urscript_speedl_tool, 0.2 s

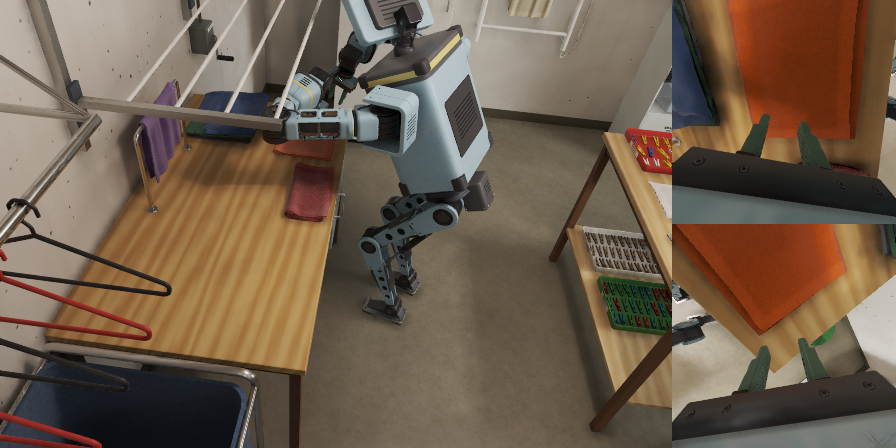R 66 1106 1913, -23 96 13, -84 -26 48, 40. L -50 1106 1718, -24 96 13, 84 27 -46, 40. Base. Camera 1994, 4 69 73, 100 -6 0

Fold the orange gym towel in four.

speedl(in_tool([0.007, -0.006, 0.022, 0.11, -0.05, 0.46]), a=5) # right
rq_move(163) # right
speedl(in_tool([0.060, -0.050, 0.036, -0.11, 0.05, 0.48]), a=5) # left
rq_move(163) # left
set_base([0.000, 0.000, 0.00])
